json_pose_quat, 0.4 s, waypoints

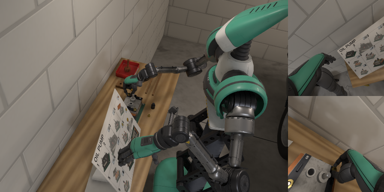R 470 -145 86, 0 1 -100, 95 -32 0, 2, tips 13 34 124, 16 60 125, 7 44 67, -10 42 60, -22 41 54. L 373 465 342, 0 0 -100, -100 0 0, 96, tips 15 12 123, 21 -106 124, 4 -106 125, -13 -107 122, -28 -104 102. Base. Camera 390 1023 1132, 0 -74 -67, -99 -9 11
{"right": {"position": [0.470, -0.145, 0.086], "rotation": [0.002, -0.812, -0.584, -0.003], "gripper": 0.002, "thumb": [0.013, 0.034, 0.124], "index": [0.016, 0.060, 0.125], "middle": [0.007, 0.044, 0.067], "ring": [-0.010, 0.042, 0.060], "little": [-0.022, 0.041, 0.054]}, "left": {"position": [0.373, 0.465, 0.342], "rotation": [0.001, -0.707, 0.707, 0.000], "gripper": 0.096, "thumb": [0.015, 0.012, 0.123], "index": [0.021, -0.106, 0.124], "middle": [0.004, -0.106, 0.125], "ring": [-0.013, -0.107, 0.122], "little": [-0.028, -0.104, 0.102]}, "base": [0.000, 0.000, 0.000]}

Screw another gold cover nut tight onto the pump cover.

{"right": {"position": [0.468, -0.145, 0.084], "rotation": [0.001, -0.496, -0.868, -0.001], "gripper": 0.008, "thumb": [0.014, 0.030, 0.124], "index": [0.016, 0.061, 0.125], "middle": [0.007, 0.044, 0.066], "little": [-0.021, 0.041, 0.054]}, "left": {"position": [0.373, 0.466, 0.342]}}
